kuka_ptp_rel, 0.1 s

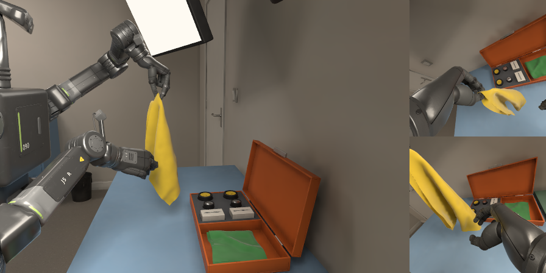R joints 41 49 -44 136 44 -56 92, 394 -36 1015, 0 82 -58, 100 0 0, 32, tips 15 23 124, 24 71 126, 7 71 125, -10 40 66, -22 39 59. L joints 128 30 -89 101 87 -102 85, 456 108 1222, 0 0 -100, -95 -31 0, 0, tips 15 -38 126, 25 -50 125, 6 -49 127, -10 -41 62, -21 -40 56. Torso joints 290. Base. Camera 478 -867 1267, 14 97 -19, 99 -14 0

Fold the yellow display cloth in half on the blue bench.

R: GRIP(32.2)
